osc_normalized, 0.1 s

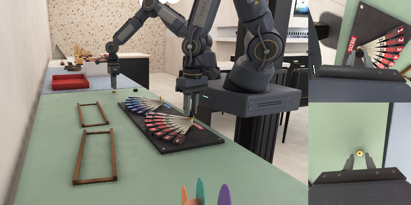R 421 -531 38, 0 1 -100, 0 -100 -1, 34. L 288 135 74, 0 0 -100, 96 27 0, 24. Base. Camera 701 832 330, -35 -90 -27, -93 36 1

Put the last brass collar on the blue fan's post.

[0.000, -0.001, -0.018, 0.000, 0.000, 0.000, 0.39, 0.000, 0.000, 0.000, 0.000, 0.000, 0.000, 1.00, 0.000, 0.000, 0.000]
